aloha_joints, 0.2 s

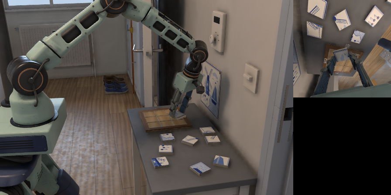R joints -27 51 -20 79 36 66 46, 543 221 92, -21 26 -94, -79 -61 1, 51. Torso joints 363. Base. Camera 348 -938 631, 5 92 -38, 100 -6 -2
[-0.474, 0.891, -0.354, 1.378, 0.635, 1.160, 0.803, 0.37, 0.363, 0.000, 0.000, 0.000]

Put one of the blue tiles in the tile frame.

[-0.505, 0.884, -0.364, 1.409, 0.693, 1.101, 0.935, 0.30, 0.363, 0.000, 0.000, 0.000]
